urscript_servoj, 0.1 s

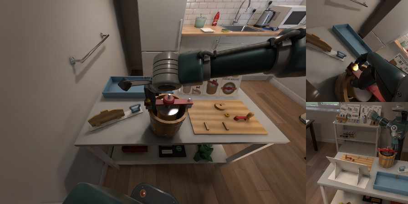R joints 127 15 -107 118 82 -55 75, 415 139 217, -1 0 -100, 82 57 -1, 50, tips 15 15 125, 25 82 125, 7 79 125, -10 40 66, -22 40 59. Torso joints 599. Base. Camera 129 27 541, 64 23 -73, 34 -94 0
servoj([2.2133, 0.2668, -1.8641, 2.0626, 1.4349, -0.9517, 1.3165])
rq_move(123)
set_thumb([0.015, 0.015, 0.125])
set_index([0.025, 0.082, 0.125])
set_middle([0.007, 0.079, 0.125])
set_ring([-0.010, 0.040, 0.066])
set_little([-0.022, 0.040, 0.059])
set_torso([0.599])
set_base([0.000, 0.000, 0.0000])

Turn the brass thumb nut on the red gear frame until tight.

servoj([2.2072, 0.2589, -1.8720, 2.0314, 1.4441, -0.9475, 1.2910])
rq_move(131)
set_index([0.024, 0.077, 0.126])
set_middle([0.006, 0.077, 0.125])
set_base([0.000, 0.000, -0.0007])
